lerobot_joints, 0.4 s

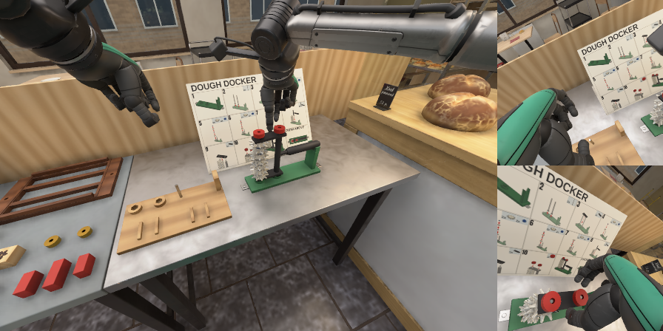R joints 126 11 -96 74 75 -79 69, 644 39 210, 0 0 -100, 100 -7 0, 42, tips 15 18 124, 23 75 125, 6 75 125, -10 40 66, -21 39 60. L joints 133 72 -83 125 80 -94 85, 496 243 281, 13 -23 -96, -87 -50 0, 25, tips 16 -19 106, 16 -75 108, 7 -44 74, -10 -40 66, -21 -40 59. Torso joints 135. Base. Head 10 24. Camera 212 16 419, 75 16 -64, 17 -98 -5
{"right_j1.pos": 126.0, "right_j2.pos": 10.6, "right_j3.pos": -96.1, "right_j4.pos": 73.7, "right_j5.pos": 75.5, "right_j6.pos": -79.1, "right_j7.pos": 68.7, "right_grip.pos": 44, "right_thumb_x.pos": 14.9, "right_thumb_y.pos": 18.1, "right_thumb_z.pos": 124.2, "right_index_x.pos": 23.4, "right_index_y.pos": 75.0, "right_index_z.pos": 125.2, "right_middle_x.pos": 6.3, "right_middle_y.pos": 75.4, "right_middle_z.pos": 125.5, "right_ring_x.pos": -9.8, "right_ring_y.pos": 40.5, "right_ring_z.pos": 66.1, "right_little_x.pos": -21.1, "right_little_y.pos": 38.8, "right_little_z.pos": 59.7, "left_j1.pos": 132.6, "left_j2.pos": 72.1, "left_j3.pos": -83.0, "left_j4.pos": 124.7, "left_j5.pos": 80.0, "left_j6.pos": -93.6, "left_j7.pos": 85.1, "left_grip.pos": 26, "left_thumb_x.pos": 16.0, "left_thumb_y.pos": -19.2, "left_thumb_z.pos": 106.0, "left_index_x.pos": 16.5, "left_index_y.pos": -74.5, "left_index_z.pos": 107.7, "left_middle_x.pos": 6.6, "left_middle_y.pos": -43.9, "left_middle_z.pos": 74.1, "left_ring_x.pos": -9.9, "left_ring_y.pos": -40.1, "left_ring_z.pos": 65.9, "left_little_x.pos": -21.1, "left_little_y.pos": -39.5, "left_little_z.pos": 59.0, "t1.pos": 135.2, "forward.pos": 0.0, "left.pos": 0.0, "turn_left.pos": 0.0, "pan.pos": 10.0, "tilt.pos": 24.0}

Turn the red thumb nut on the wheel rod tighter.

{"right_j1.pos": 124.5, "right_j2.pos": 14.9, "right_j3.pos": -94.1, "right_j4.pos": 76.6, "right_j5.pos": 79.3, "right_j6.pos": -70.5, "right_j7.pos": 51.8, "right_grip.pos": 44, "right_thumb_x.pos": 14.2, "right_thumb_y.pos": 17.9, "right_thumb_z.pos": 124.2, "right_index_x.pos": 23.4, "right_index_y.pos": 75.0, "right_index_z.pos": 125.2, "right_middle_x.pos": 5.9, "right_middle_y.pos": 75.8, "right_middle_z.pos": 125.4, "right_ring_x.pos": -9.9, "right_ring_y.pos": 40.6, "right_ring_z.pos": 65.9, "right_little_x.pos": -20.8, "right_little_y.pos": 38.7, "right_little_z.pos": 59.7, "left_j1.pos": 132.7, "left_j2.pos": 72.0, "left_j3.pos": -82.9, "left_j4.pos": 124.7, "left_j5.pos": 80.0, "left_j6.pos": -93.8, "left_j7.pos": 85.1, "left_grip.pos": 26, "left_thumb_x.pos": 15.9, "left_thumb_y.pos": -19.1, "left_thumb_z.pos": 106.0, "left_index_x.pos": 16.5, "left_index_y.pos": -74.6, "left_index_z.pos": 107.7, "left_middle_x.pos": 6.6, "left_middle_y.pos": -43.9, "left_middle_z.pos": 74.2, "left_ring_x.pos": -9.9, "left_ring_y.pos": -40.0, "left_ring_z.pos": 65.8, "left_little_x.pos": -21.6, "left_little_y.pos": -39.6, "left_little_z.pos": 58.2, "t1.pos": 134.7, "forward.pos": 0.0, "left.pos": 0.1, "turn_left.pos": 0.0, "pan.pos": 9.8, "tilt.pos": 24.0}
